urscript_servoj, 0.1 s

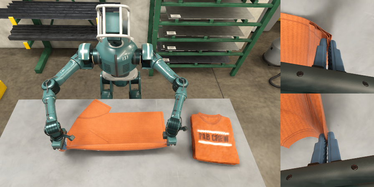R joints 82 37 -78 59 79 -88 -69, 615 -305 908, 10 1 -99, 99 1 10, 4. L joints 83 40 -79 61 80 -88 -69, 606 327 910, 9 0 -100, 100 1 9, 5. Torso joints 355. Base. Camera 1049 108 1974, -62 4 -79, 3 100 3
servoj([1.4385, 0.6418, -1.3550, 1.0357, 1.3819, -1.5355, -1.2014]) # right
rq_move(245) # right
servoj([1.4488, 0.6998, -1.3769, 1.0729, 1.3985, -1.5385, -1.2005]) # left
rq_move(242) # left
set_torso([0.355])
set_base([0.000, 0.000, 0.0000])

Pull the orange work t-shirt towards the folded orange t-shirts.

servoj([1.4328, 0.6437, -1.3539, 1.0395, 1.3732, -1.5159, -1.1995]) # right
rq_move(255) # right
servoj([1.4429, 0.7018, -1.3753, 1.0766, 1.3899, -1.5188, -1.1985]) # left
rq_move(239) # left
